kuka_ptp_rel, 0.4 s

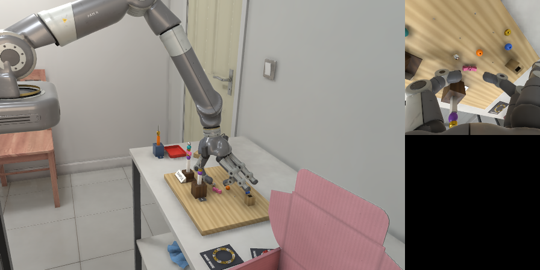R joints -6 59 -18 96 9 24 34, 643 -133 54, 10 -19 -98, 53 -82 21, 42, tips 0 -34 158, 30 125 157, 0 32 160, -30 125 157. Torso joints 852. Base. Camera 148 -997 602, 41 84 -35, 90 -42 5

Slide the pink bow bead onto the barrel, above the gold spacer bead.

PTP_REL {A1 0.92, A2 2.48, A3 0.99, A4 -1.04, A5 1.24, A6 -2.02, A7 0.52}
GRIP(42.6)
